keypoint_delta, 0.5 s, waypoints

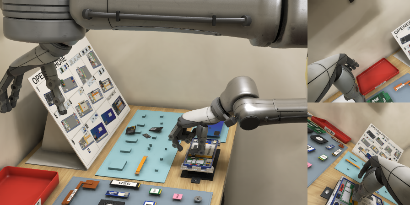R 76 683 1242, -18 98 6, -93 -19 32, 9, tips 17 33 122, 18 69 124, 7 47 80, -11 44 71. L -257 426 988, 0 100 0, 97 0 -23, 104, tips 9 10 133, 25 -112 135, 6 -113 135, -11 -113 131. Base. Camera 736, -1 39 92, 100 2 0

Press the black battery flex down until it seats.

R500513500505502498497500501t500501499i500500500m500500500r500500500 L500500500500500500500500500 B500500500
